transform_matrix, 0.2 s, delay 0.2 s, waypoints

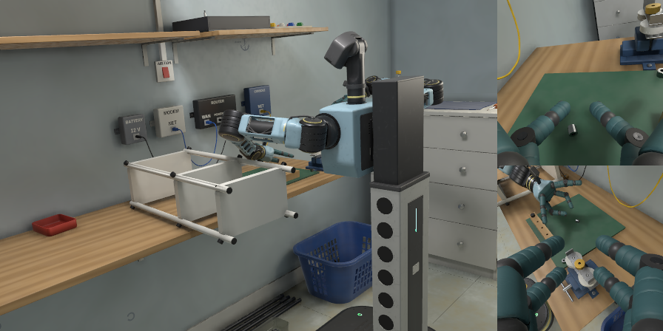R 416 -388 1060, 48 75 -46, 81 -58 -9, 29, tips 18 -22 131, 19 23 131, -19 22 131, -19 -23 131. L 545 -97 904, 28 -92 -28, -95 -21 -25, 112, tips 19 92 115, 19 -92 115, -19 -18 132, -19 18 131. Base. Camera -834 1401 1346, 70 -68 -23, -71 -70 -8
right matrix: 0.332 0.811 0.482 0.416 0.326 -0.578 0.748 -0.388 0.885 -0.091 -0.456 1.060; gripper: 0.029; thumb: 0.018 -0.022 0.131; index: 0.019 0.023 0.131; middle: -0.019 0.022 0.131; ring: -0.019 -0.023 0.131
left matrix: -0.165 -0.946 0.280 0.545 -0.337 -0.213 -0.917 -0.097 0.927 -0.245 -0.283 0.904; gripper: 0.112; thumb: 0.019 0.092 0.115; index: 0.019 -0.092 0.115; middle: -0.019 -0.018 0.132; ring: -0.019 0.018 0.131
base: 0.000 0.000 0.000

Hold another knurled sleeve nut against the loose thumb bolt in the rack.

right matrix: 0.335 0.811 0.480 0.416 0.329 -0.578 0.747 -0.388 0.883 -0.092 -0.460 1.060; thumb: 0.018 -0.023 0.131; ring: -0.019 -0.022 0.132
left matrix: -0.630 -0.777 -0.001 0.491 -0.152 0.125 -0.980 -0.099 0.762 -0.617 -0.197 0.938; thumb: 0.019 0.092 0.114; middle: -0.019 -0.019 0.132
base: 0.001 -0.001 0.001
